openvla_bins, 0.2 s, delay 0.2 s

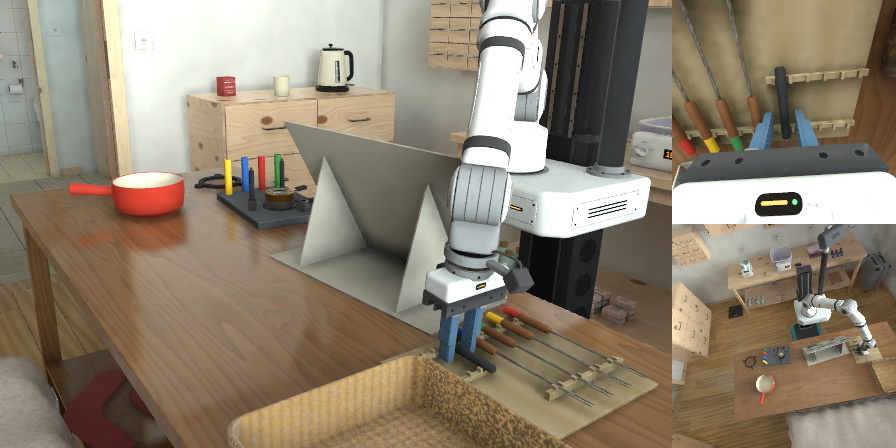R 168 171 870, -5 93 37, -83 17 -54, 30. Base. Camera 449, 1 -95 -31

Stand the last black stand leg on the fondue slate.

128 128 128 128 127 130 0 128 128 128
